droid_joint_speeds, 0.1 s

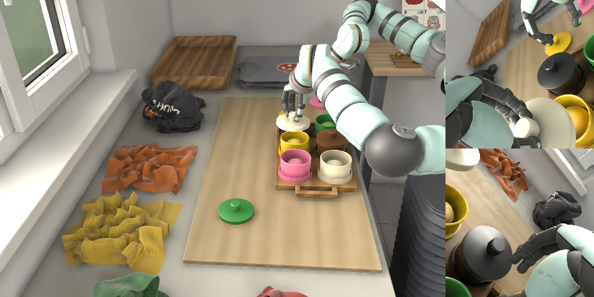R joints 108 78 -71 134 100 -99 114, 497 -166 136, 2 -1 -100, 100 0 2, 37, tips 13 12 105, 20 63 105, 6 61 105. L joints 108 52 -64 98 115 -75 31, 553 -1 170, 1 0 -100, -46 89 -1, 18, tips 13 -24 104, 20 -55 105, 6 -55 105. Torso joints 120. Base. Camera 603 987 690, 12 -84 -53, -99 -11 -5

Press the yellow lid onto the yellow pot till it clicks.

[-0.53, 0.55, 0.17, -0.26, -0.30, 0.71, -1.03, 0.59, 0.000, 0.027, -0.005, 0.000, 0.000, 0.000, 0.000, -0.017, -0.005, -0.14, 0.58, 0.07, 0.99, -0.10, 0.13, 0.42, 0.96, 0.000, 0.000, 0.000, 0.000, 0.000, 0.000, 0.000, 0.000, 0.000, 0.000, 0.000, 0.000, 0.00]
